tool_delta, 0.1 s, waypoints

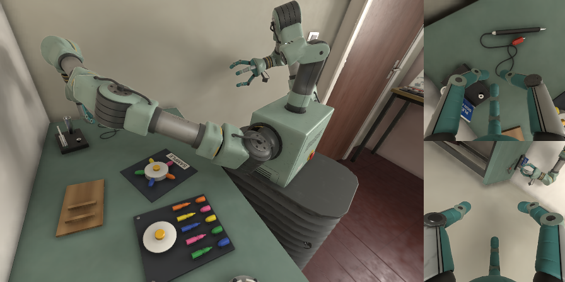R 153 290 1027, -90 39 -21, -38 -92 -11, 93, tips 0 -55 147, 47 27 147, -47 28 147. L -405 393 669, 6 98 19, 83 -16 54, 24, tips 0 20 146, 17 -10 146, -17 -10 146. Base. Camera 1324, 5 57 82, 100 -10 0

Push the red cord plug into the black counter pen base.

R500501500501500501499t500500500i500501500m500500500 L515559528497496502501t500500500i500500500m500500500 B500500500
